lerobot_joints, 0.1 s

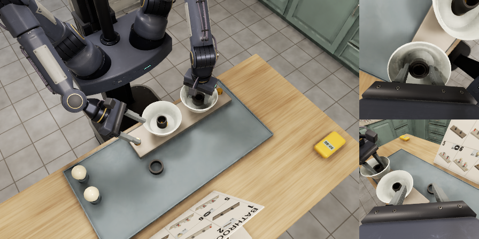R joints 0 17 -13 117 70 32 59, 506 -172 167, 57 57 -59, 70 -71 0, 68. L joints -24 38 -11 95 -16 54 143, 479 102 93, 0 0 -100, -89 -45 0, 51. Torso joints 530. Base. Camera 948 -348 1006, -41 31 -86, 59 80 1
{"right_j1.pos": 0.5, "right_j2.pos": 17.2, "right_j3.pos": -12.8, "right_j4.pos": 117.1, "right_j5.pos": 70.2, "right_j6.pos": 31.8, "right_j7.pos": 59.2, "right_grip.pos": 61, "left_j1.pos": -24.3, "left_j2.pos": 38.0, "left_j3.pos": -10.6, "left_j4.pos": 95.2, "left_j5.pos": -16.1, "left_j6.pos": 53.8, "left_j7.pos": 142.6, "left_grip.pos": 46, "t1.pos": 529.6, "forward.pos": 0.0, "left.pos": 0.0, "turn_left.pos": 0.0}

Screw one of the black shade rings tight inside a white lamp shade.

{"right_j1.pos": 0.4, "right_j2.pos": 17.2, "right_j3.pos": -12.8, "right_j4.pos": 117.1, "right_j5.pos": 70.2, "right_j6.pos": 31.9, "right_j7.pos": 59.3, "right_grip.pos": 61, "left_j1.pos": -19.7, "left_j2.pos": 37.9, "left_j3.pos": -4.0, "left_j4.pos": 95.2, "left_j5.pos": -20.8, "left_j6.pos": 54.5, "left_j7.pos": 117.4, "left_grip.pos": 39, "t1.pos": 529.4, "forward.pos": 0.0, "left.pos": 0.0, "turn_left.pos": 0.0}
